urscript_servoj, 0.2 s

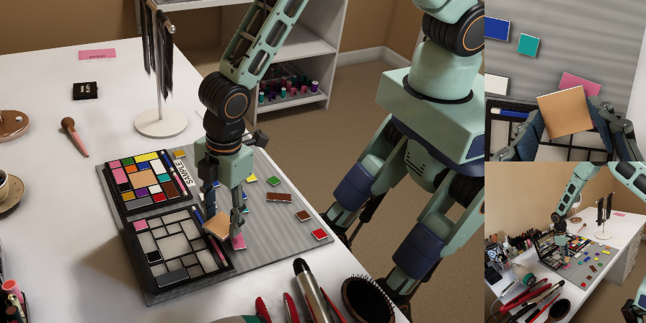R joints 3 49 8 96 -10 37 -13, 549 21 68, -1 0 -100, -39 92 0, 57. Torso joints 367. Base. Camera 831 635 732, -37 -70 -61, -90 43 5
servoj([0.0600, 0.8555, 0.1394, 1.6748, -0.1822, 0.6387, -0.2245])
rq_move(149)
set_torso([0.367])
set_base([0.000, 0.000, 0.0000])

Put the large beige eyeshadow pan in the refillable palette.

servoj([0.0539, 0.9576, 0.1225, 1.4516, -0.1530, 0.7486, -0.0914])
rq_move(154)
